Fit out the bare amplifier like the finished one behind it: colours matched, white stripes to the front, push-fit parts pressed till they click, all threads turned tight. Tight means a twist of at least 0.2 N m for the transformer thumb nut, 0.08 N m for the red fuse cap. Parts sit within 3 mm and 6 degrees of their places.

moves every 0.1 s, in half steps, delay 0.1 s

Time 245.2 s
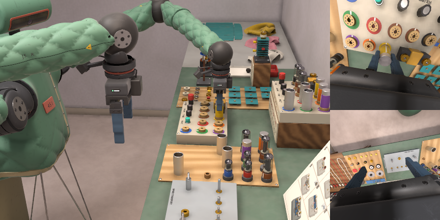C525 R475615471500600500508500600110e356576435 L549679634500600500514500599029e492607745

L497518500e506504492
L497504500
L497498500
L497494500500500500500
L497492500
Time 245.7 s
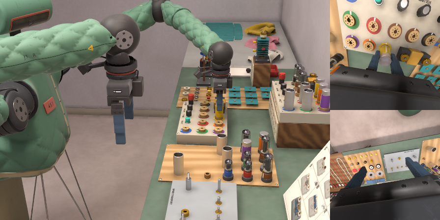C525 R476615471500600500508500600110e355577436 L549679634500600500514500599029e492606745

hold
hold
hold
L497492500500500500512
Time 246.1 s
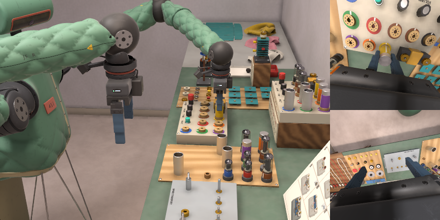C525 R476615471500600500508500600110e355577435 L549679633500600500514500599029e492606745

hold
hold
hold
L498494503
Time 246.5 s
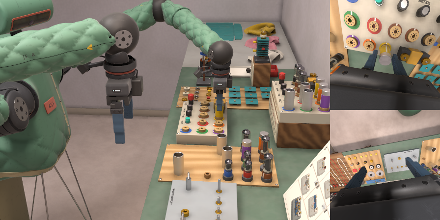C525 R475615471500600500508500600110e355577435 L549678633500600501514499599041e492605745

L498472503
L500442500
L508426489498504499500e502472480
L517428473498510499500
